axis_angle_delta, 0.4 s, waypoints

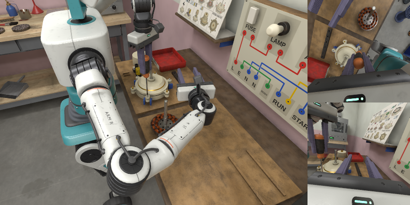R 425 -175 208, 28 96 -6, 96 -28 1, 55. L 273 -92 211, 0 0 -100, -86 -52 0, 29. Base. Camera 68 -761 649, 25 70 -67, 94 -35 -2

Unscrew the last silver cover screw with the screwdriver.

right position: 0.0 0.0 0.1; rotation: 0.36 -0.83 0.42 0.1
left position: 0.1 -0.1 0.0; rotation: 0.00 0.00 -1.00 49.3; gripper: 0.0
base: 0.0 0.0 0.0
